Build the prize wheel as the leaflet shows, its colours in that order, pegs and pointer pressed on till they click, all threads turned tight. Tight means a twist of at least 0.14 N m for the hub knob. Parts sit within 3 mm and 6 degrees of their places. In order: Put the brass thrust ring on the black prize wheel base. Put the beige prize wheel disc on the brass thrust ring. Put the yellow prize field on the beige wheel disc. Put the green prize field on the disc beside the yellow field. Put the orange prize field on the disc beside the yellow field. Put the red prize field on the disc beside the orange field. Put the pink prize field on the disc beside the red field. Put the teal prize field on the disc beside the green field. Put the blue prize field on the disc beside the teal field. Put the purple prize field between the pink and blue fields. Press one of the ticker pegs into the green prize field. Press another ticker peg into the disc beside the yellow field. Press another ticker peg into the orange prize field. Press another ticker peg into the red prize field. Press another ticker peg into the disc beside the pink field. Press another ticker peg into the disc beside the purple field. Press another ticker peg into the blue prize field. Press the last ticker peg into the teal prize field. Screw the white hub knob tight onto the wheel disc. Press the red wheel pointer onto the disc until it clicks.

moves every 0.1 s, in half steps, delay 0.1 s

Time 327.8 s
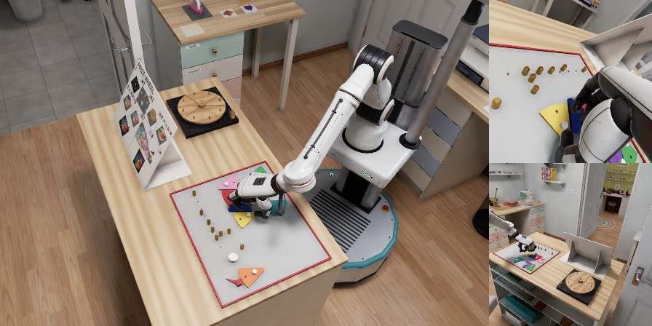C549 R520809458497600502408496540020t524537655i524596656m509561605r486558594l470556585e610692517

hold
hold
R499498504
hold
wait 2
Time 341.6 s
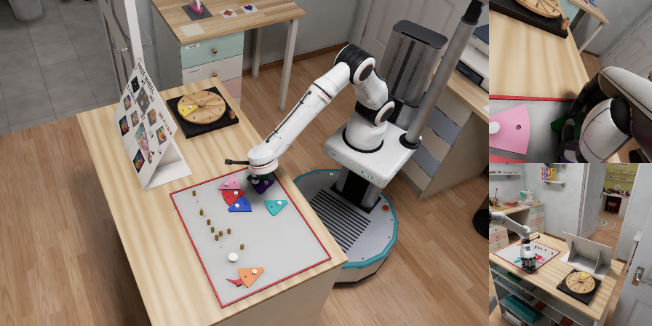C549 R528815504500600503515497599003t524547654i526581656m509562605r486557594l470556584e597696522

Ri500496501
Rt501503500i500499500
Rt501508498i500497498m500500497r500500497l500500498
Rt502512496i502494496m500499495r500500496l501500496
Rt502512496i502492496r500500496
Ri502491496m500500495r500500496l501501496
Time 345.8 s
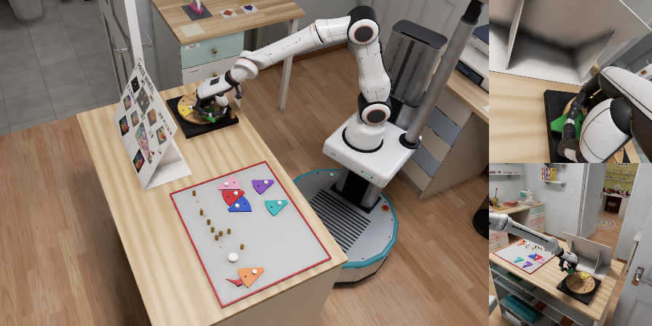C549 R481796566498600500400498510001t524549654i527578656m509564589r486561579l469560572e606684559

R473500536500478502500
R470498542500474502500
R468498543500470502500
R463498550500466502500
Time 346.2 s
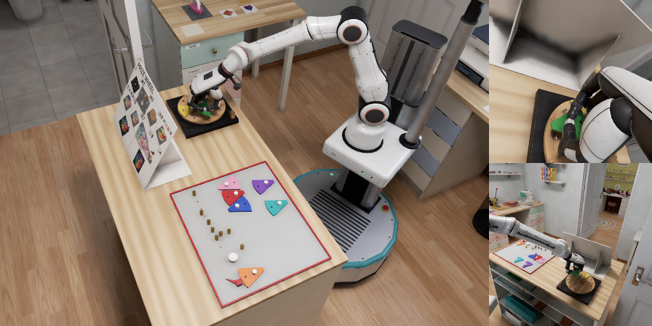C549 R473796575497600500401497489001t524549654i527578656m509564589r486561579l469560572e597689565

R458500556498464502500
R458500558498464502500
R460500556498462502500
R465500549498462502500
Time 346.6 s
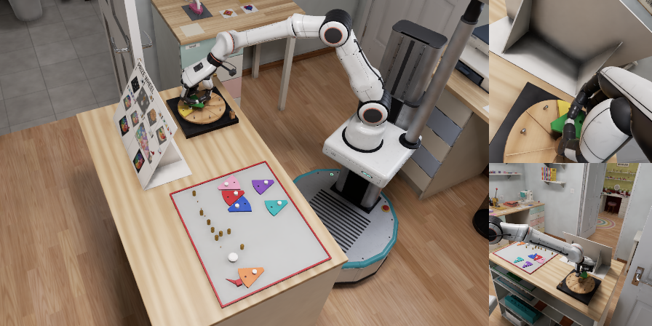C549 R465797586497600499406497465001t524549654i527578656m509564589r486561579l469560572e588697573

R470506542500466500500
R481518529500474500500
R492524513500482502500
R499514506500492502500
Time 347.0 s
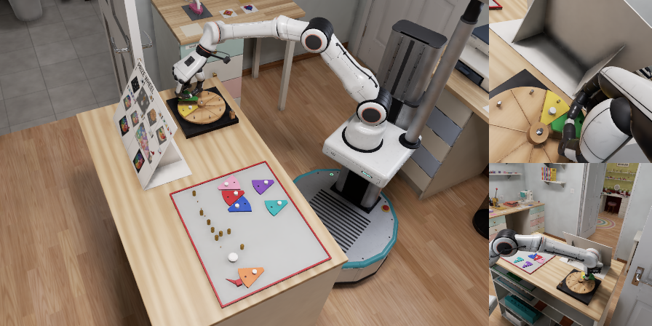C549 R458799595498600498419497442001t524549654i527578656m509564589r486561579l469560572e576710581

hold
hold
hold
hold
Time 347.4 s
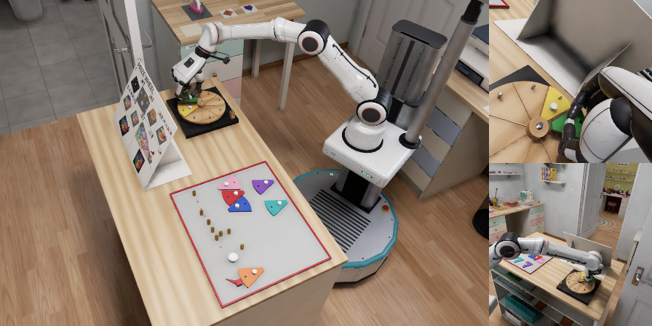C549 R458801596497600498421497439001t524549654i527578656m509564589r486561579l469560572e575712583

hold
R501496496
hold
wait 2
R504502499
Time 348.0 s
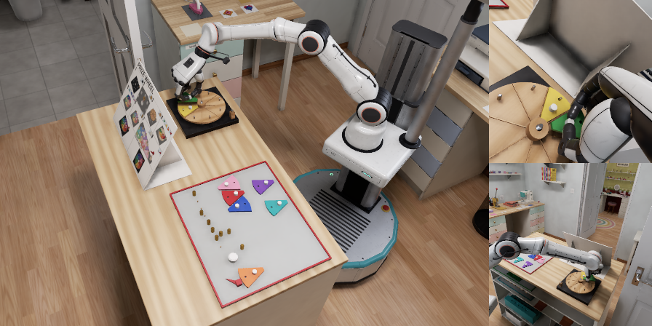C549 R457800595497600498421497439001t524549654i527578656m509564589r486561579l469560572e575712582

R507506497500502500500
R504504499
R502502498
R500504500
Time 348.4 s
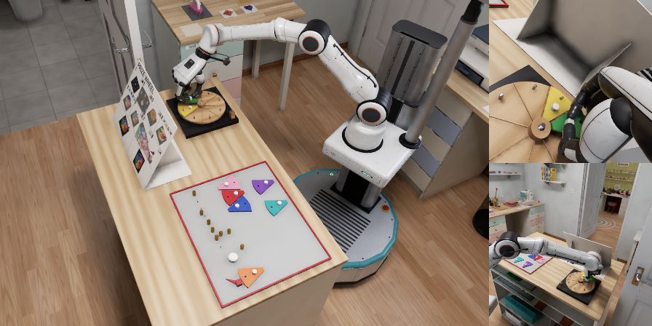C549 R458801595497600498420497440001t524549654i527578656m509564589r486561579l469560572e575712582

R500506500
R500504500
R502502498
R504500499
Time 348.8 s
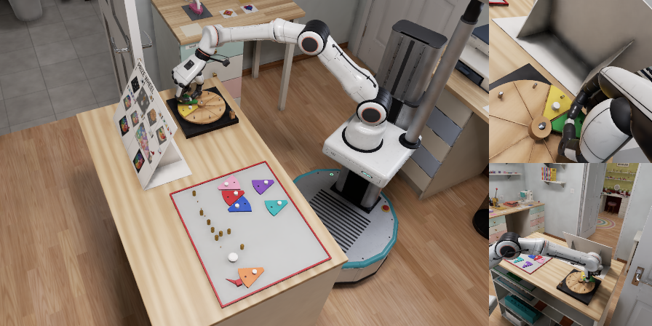C549 R458803595498600498420497440001t524549654i527578656m509564589r486561579l469560572e575712582

Rt503510497i501490495
hold
hold
hold
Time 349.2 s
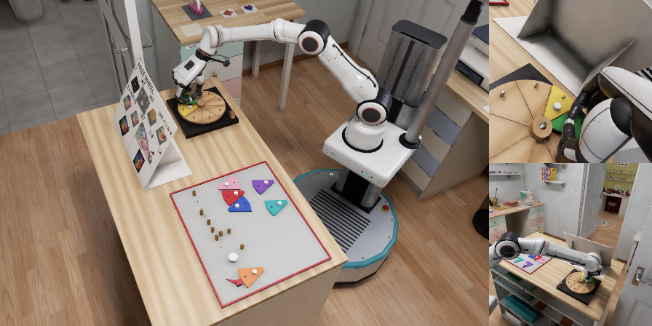C549 R458803595497600498420497440001t525549654i526579656m509564589r486561579l469560572e575712582

hold
R502504500500488500500
R502510502500480500500
R500510500500500500500
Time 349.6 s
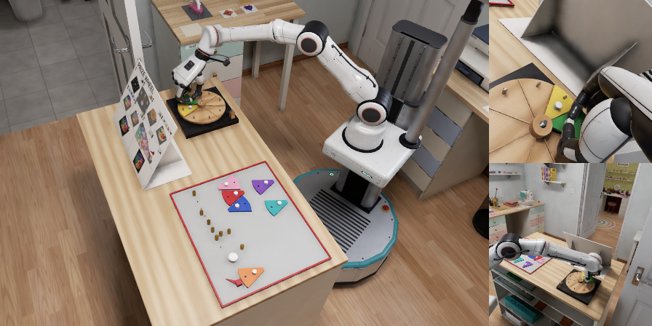C549 R458805595498600498425497434001t526549655i526579656m509564589r486561579l469560572e573715584

R499502494500518500500
R503498496500504500500
R504500503500482500500
R504502503500490502500
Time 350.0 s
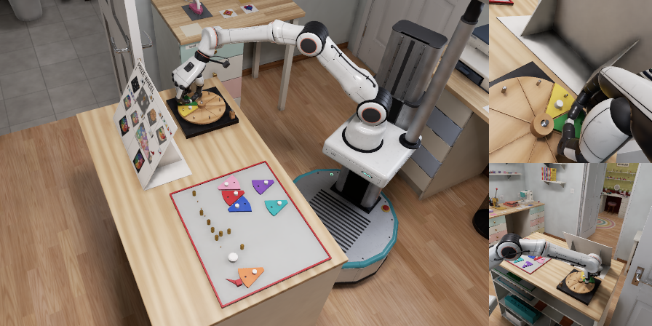C549 R458805595498600498425497434001t526549655i526579656m509564589r486561579l469560572e573716584

R502502498500506500500t500510495
R503500496500510500500
hold
hold
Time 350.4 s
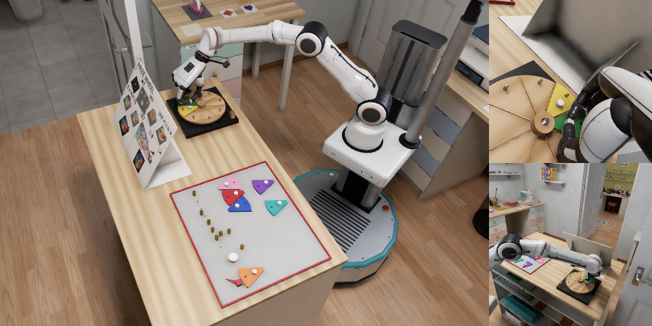C549 R458806595498600498422497437001t525549654i526579656m509564589r486561579l469560572e574714583

R502496498t501507497i502492496
Rt500502499i500497499
R500496500t500499500i500501500
R500496500t500499500
Rt500499500i500502500
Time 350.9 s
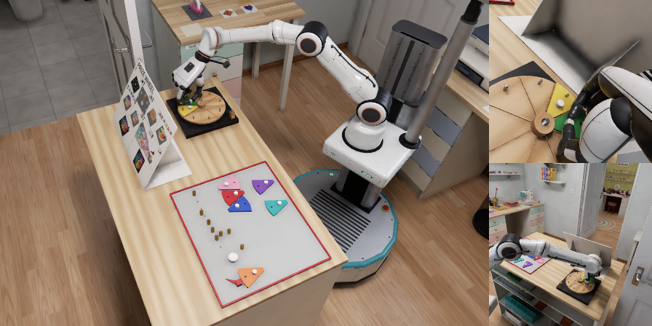C549 R458805595497600498422497437003t525547654i526579656m509564589r486561579l469560572e574714583

R502492498t500498500i500502500
R503474496t500494500i499507500m500499503r500499502l500499502
R506458489500502500500t499488501i498514499m500499508l500500504
R518466456500510500500t499491501i498513500m500497511r500497509l500498505
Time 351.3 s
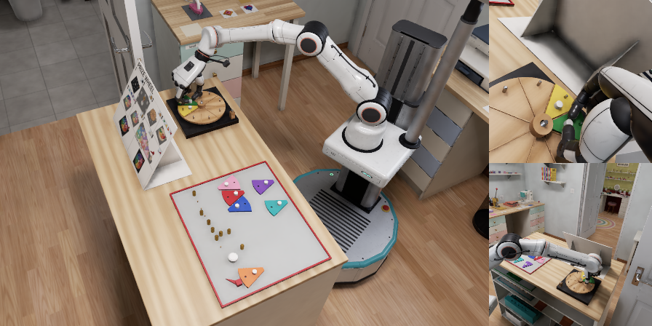C549 R458803595497600498422497437007t525545654i526583657m509564589r486561580l469559573e574713583

R528484422500516500500t500496500m499498510r500498506l501497508
R536494401500518500500t500501499m499500508r500499504
R536496399500518500500r500498505l501500504
R538498397500518500500t500501500m500501503l501500502
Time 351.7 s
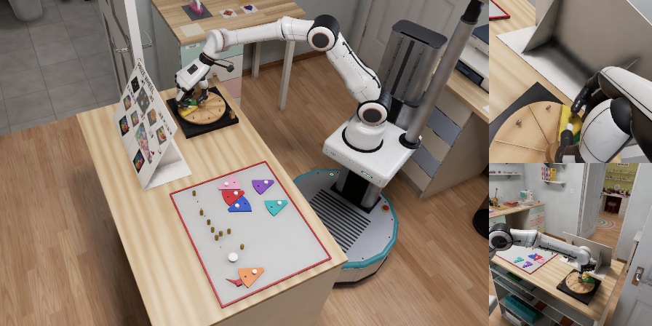C549 R463799580497600498416496446020t524537655i524595656m509561602r486558587l469556581e582701574

R539498395500518498500l501500502
R538496397500518498500r500500503
R536496397500516500500m500500501r500501502l500499502
R536498399500516500500r500501502
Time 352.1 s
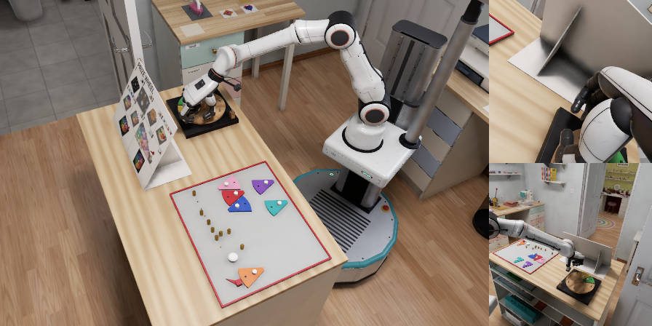C549 R471799557497600498409497459020t524538655i524596657m509562605r486556592l470556583e593692563

R538498397500518500500
R535496407500516500500
R532496412500514500500l501500500
R528498420500514500500
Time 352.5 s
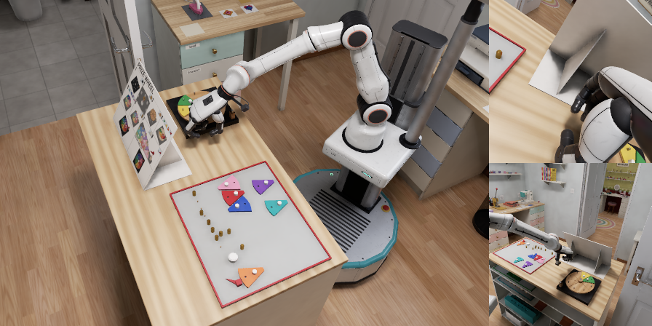C549 R479799535497600499404497471020t524538655i524596657m509562605r486557594l469555585e602687554

R527498424500514500500
R526498429498512500500
R527498428498512498500
R527498428500512498500
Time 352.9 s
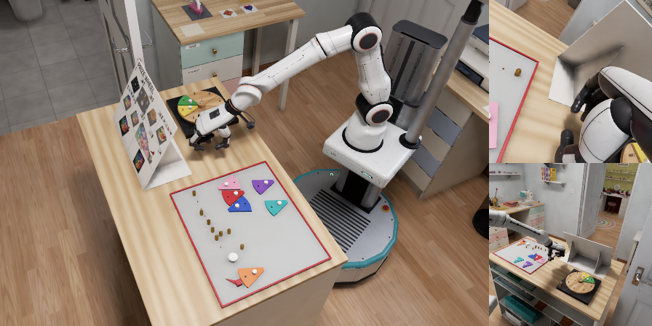C549 R485799517497600499402496482020t524538655i524596657m509562605r486557594l470555585e607685547

R524498429500512500500
R530498422500514500500
R535498405500518500500
R536498397500518500500
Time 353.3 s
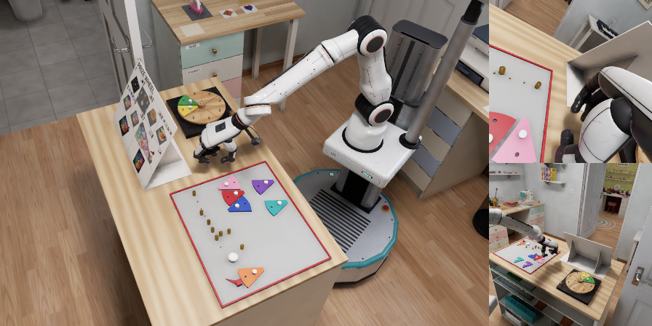C549 R491799499497600500400497493020t524538655i524596657m509562605r486557594l470555585e609685541

R538500399500518500500
R538500399498518498500
R538500399498518498500
R536500399500518500500
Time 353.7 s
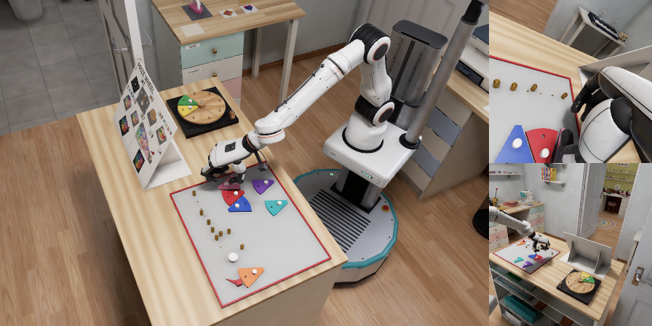C549 R499798477497600500400497508020t524538655i524596657m509562605r486557594l470555585e608687531

R536500399500518500500
R538498399500518498500
R538498399500516498500
R538500397498516500500
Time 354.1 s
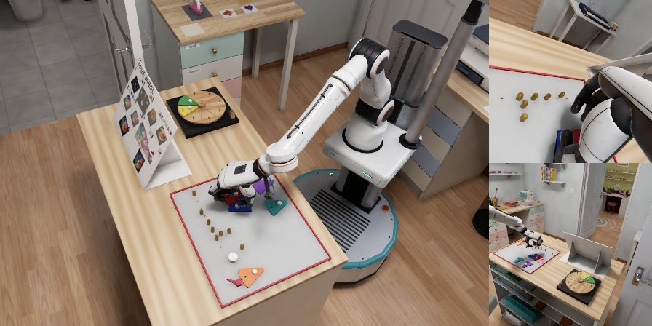C549 R507798454497600501403497523020t524538655i524596657m509562605r486557594l470555585e606693518

R538500399498518500500
R536500401500518498500
R536500399500516498500
R535500403498516500500
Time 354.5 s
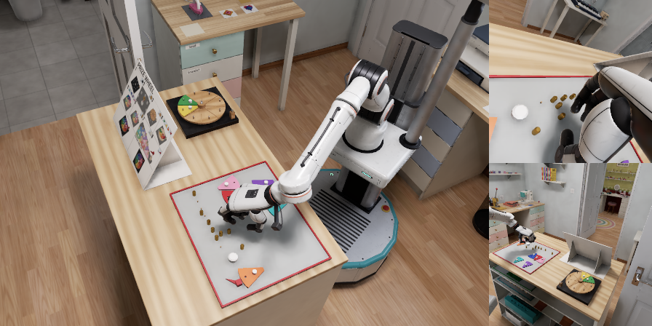C549 R514798434497600501406497535020t524538655i524596657m509562605r486557594l470555585e605701506

R535500403498516500500
R531510414500516498500
R525522427500514498500
R518530442498512500500
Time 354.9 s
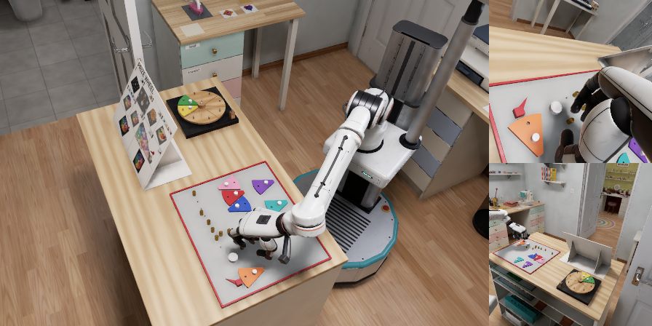C549 R522799413497600502412497547020t524538655i524596657m509562605r486557594l470555585e604719490

R512538466498510500500
R504542487498508500500
R498526500498504500500
R497506504
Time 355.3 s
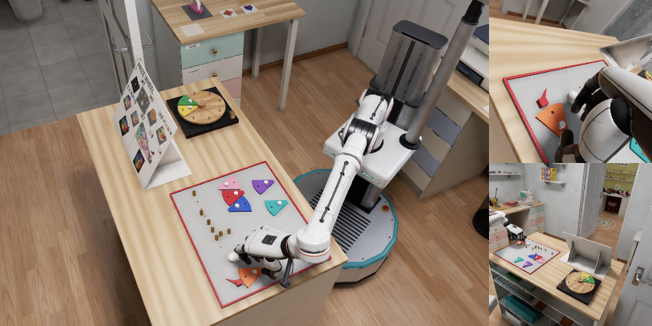C549 R525807404497600502416496555020t524538655i524596657m509562605r486557594l470555585e603735481

hold
hold
hold
hold
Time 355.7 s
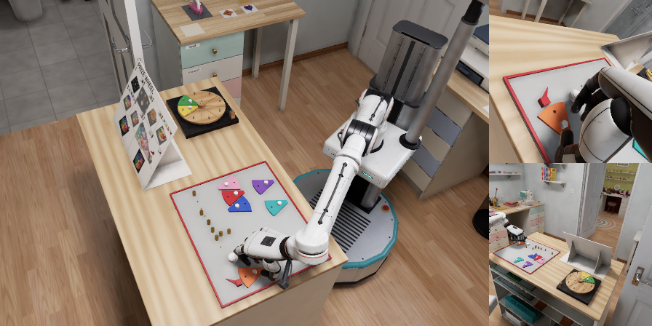C549 R525808404498600502417497555020t524538655i524596657m509562605r486557594l470555585e603735481

R499498506
R497498506
hold
hold
R501498504
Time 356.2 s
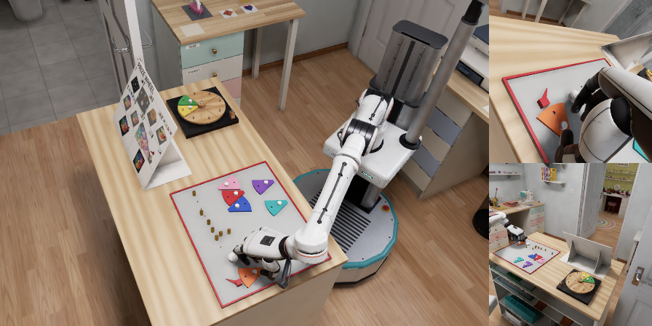C549 R524808404498600502417497555020t524538655i524596657m509562605r486557594l470555585e603735481

hold
R499500504t500505500i500495500
R497508504
R497516506i500495500
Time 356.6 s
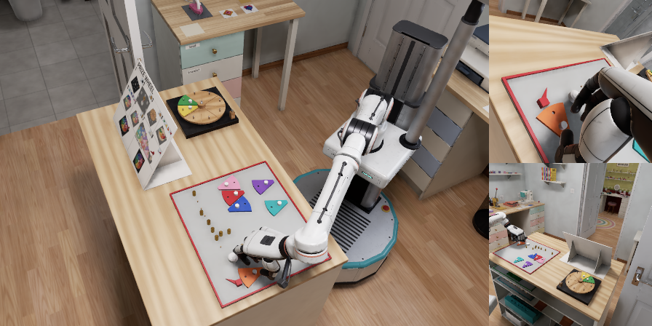C549 R524809404498600502416497555019t524539655i524595657m509562605r486557594l470555585e603735481

R499518504i501495500
R502516502t500501500i501495500
R502512502t500501500i501494500
R500510502t500503500i500494500
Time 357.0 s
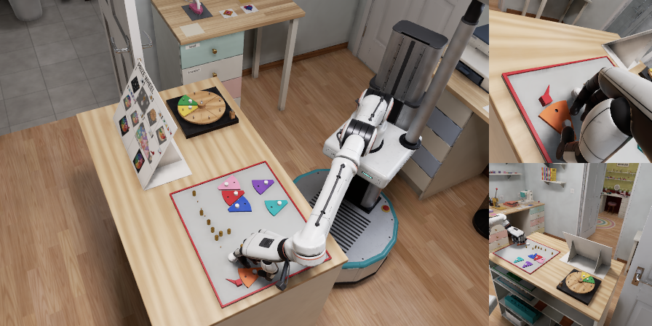C549 R524813404498600502417497555011t524543655i525589657m509562605r486557594l470555585e602736481

R499508504t500504500i500494500
R501506504t500504500i500494500
R502504502t500504500i501495500
Rt500499500i501495500
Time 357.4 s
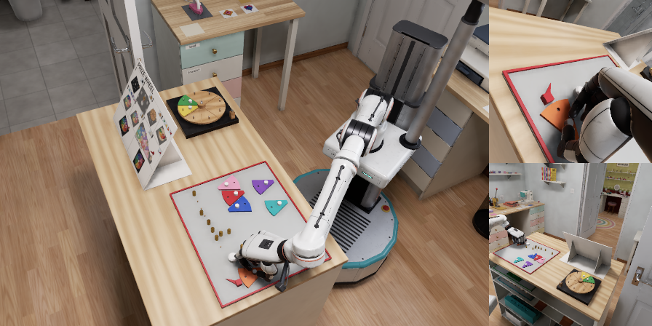C549 R524814405497600502417497555004t524546655i526582657m509562605r486557594l470555585e602736481

Ri501495500
Rt500503498i500497498m500500499r500500499l500500499
Rt501509496i501495496m500500496r500500496l500500496
Rt501513495i501492495m500500495l501500496
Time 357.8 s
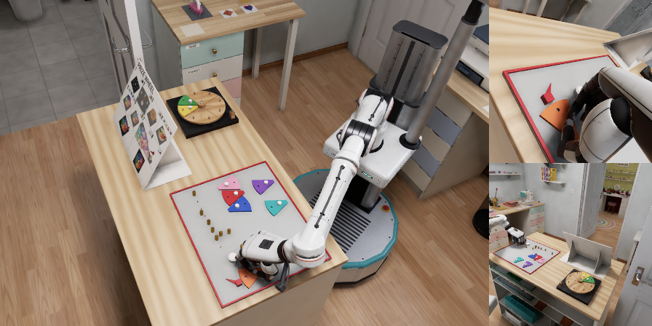C549 R524814404497600501417497555003t524546655i526578657m509562605r486557594l470555585e602736481

Rm500500495r500500496l501501496
Ri501491496m500500495r500500496l501501496
R499498504t502511496m500500496r500500496
R499494504m500500496r500501496l501501497
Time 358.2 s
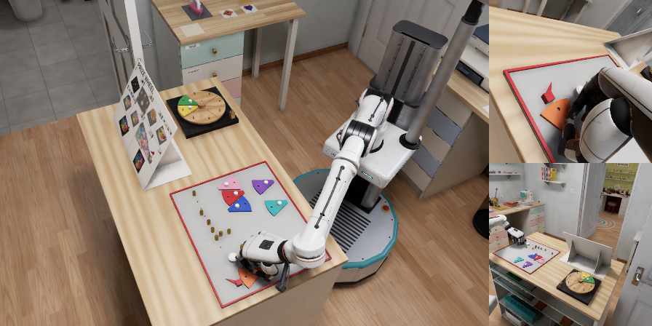C549 R524815404498600502417497555001t524548654i526578655m509562599r486557588l470556580e602736481

R499484504m500500496r500501496l500501497
R501472504
R501462506500498500500m500500496r499501496l500501497
R498452510500492500500m500501496l500501497
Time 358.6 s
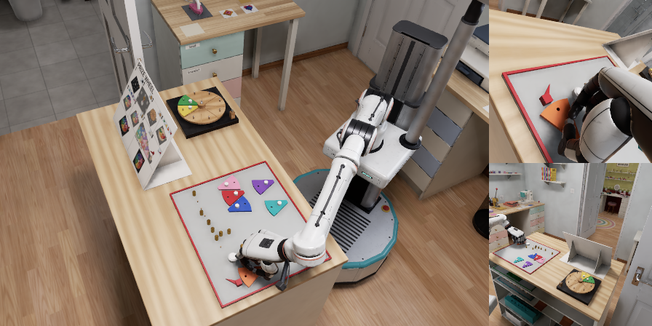C549 R524812405498600502416497555000t524549654i526578656m509562594r487557584l470557576e602735481

R491446529500490500500
R482442560500490500500m500502498r500502498l500501498
R471452584500488500500
R466468600500488500500
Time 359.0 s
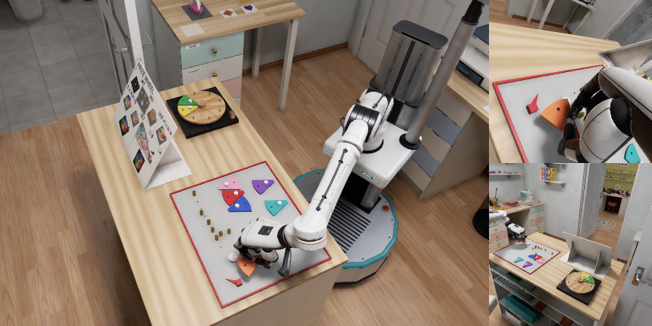C549 R522801411497600502413497549001t524549654i526578656m509563590r486558581l469559573e603722488

R467484606500488500500m500500499r499502499
R467492608500490500500
R467496606500490500500
R465498606500490500500
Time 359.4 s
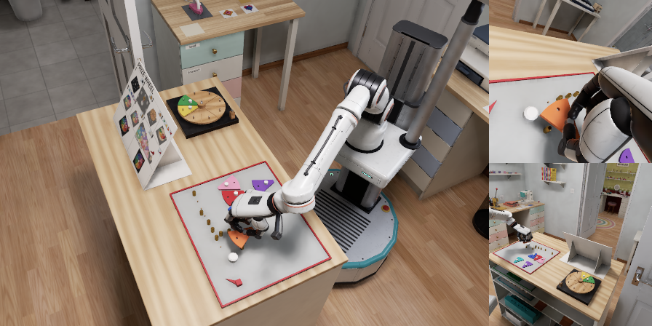C549 R514797433497600501409497541001t524549654i526578656m509564589r486561579l469559572e605703505

R465496608500490500500
R465496606502490500500
R465496606502490502500
R467498608502488502500
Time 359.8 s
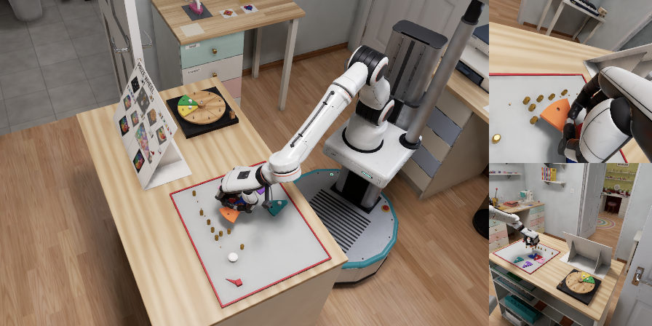C549 R507797456498600501405498532001t524549654i526578656m509564589r485561579l469559572e606693519

R467498608500488500500
R465498606500490500500
R465498608502490502500
R468496604502490502500
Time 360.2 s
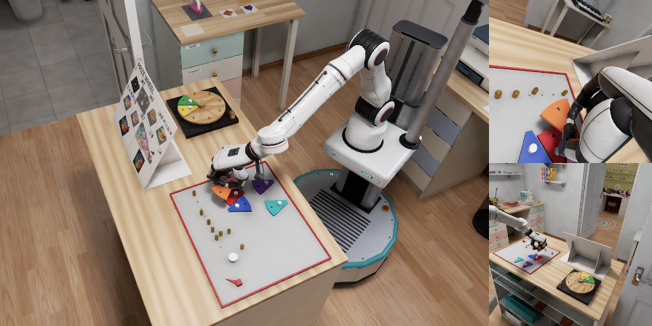C549 R498797483498600500403498522001t524549654i526578656m509564589r485561579l469559572e608686534

R467496608500490502500
R467498608500490502500
R467498606502490500500
R466496604502490500500
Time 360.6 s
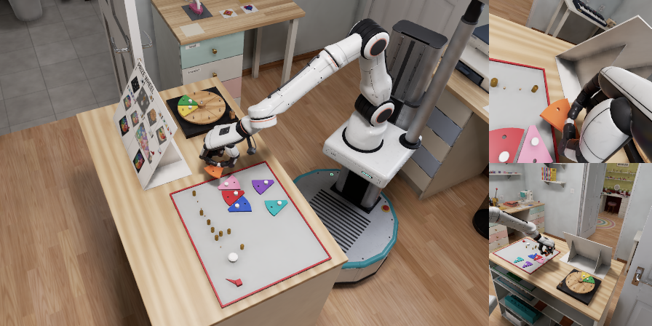C549 R491797503497600500401498515001t524549654i526578656m509564589r485561579l469559572e609685541

R465496606500490502500
R467498608500488502500
R468498604502490502500
R468496600502490502500
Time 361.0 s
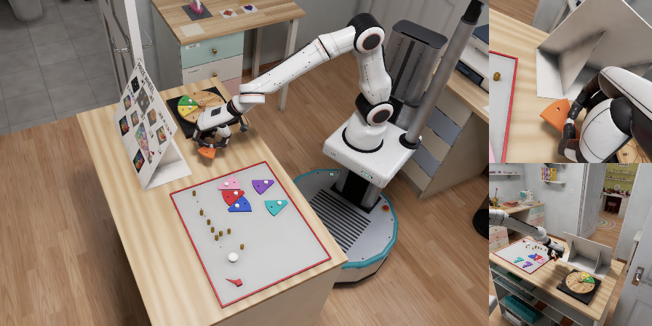C549 R482797529498600500400498505001t524549654i526578656m509564589r485561579l469559572e606685550

R470496600500490502500
R471498596500490502500
R471500596502490500500
R470498600502490500500
